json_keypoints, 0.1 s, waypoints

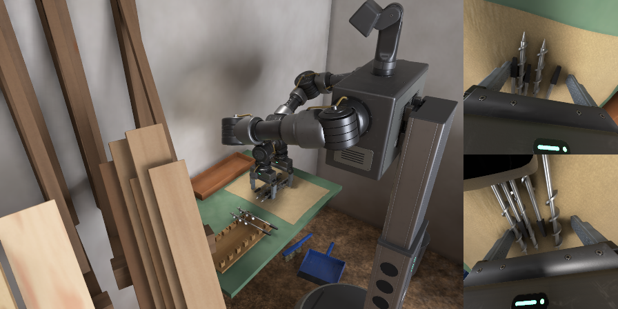R 448 -69 15, 0 0 -100, 100 -8 0, 109. L 459 51 14, 0 0 -100, 100 -8 0, 104. Base. Camera -264 1115 963, 55 -66 -51, -78 -62 -5
{"right": {"points": [448.4, -69.2, 134.9, 384.1, -64.6, 14.9, 512.7, -74.3, 14.9]}, "left": {"points": [458.8, 50.7, 134.3, 520.4, 45.9, 14.2, 396.9, 55.7, 14.4]}, "base": [0.0, 0.0, 0.000]}

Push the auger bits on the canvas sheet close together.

{"right": {"points": [453.3, -69.9, 134.6, 393.0, -65.9, 14.0, 515.7, -74.7, 15.2]}, "left": {"points": [462.8, 50.5, 134.3, 523.0, 45.7, 15.1, 405.5, 54.6, 13.6]}}
